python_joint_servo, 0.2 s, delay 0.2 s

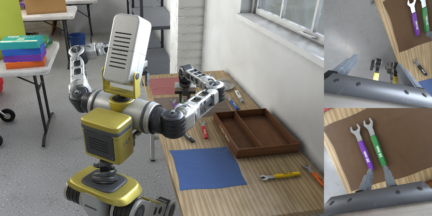R joints 95 15 -95 69 -89 75 26, 570 -31 69, 21 13 -97, 49 -87 -1, 30. L joints 118 42 -99 97 112 -98 54, 439 188 197, 0 0 -100, 0 -100 0, 110. Torso joints 218. Base. Camera -884 -681 866, 78 42 -47, 48 -88 0
right.servo_j([1.663, 0.260, -1.658, 1.207, -1.560, 1.317, 0.446])
right.gripper.move(0.030)
left.servo_j([2.064, 0.737, -1.730, 1.686, 1.953, -1.703, 0.946])
left.gripper.move(0.110)
torso.move(0.218)
base.move(0.000, 0.000, 0.000)

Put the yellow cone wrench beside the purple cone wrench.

right.servo_j([1.729, 0.547, -1.664, 1.540, -1.558, 1.395, 0.679])
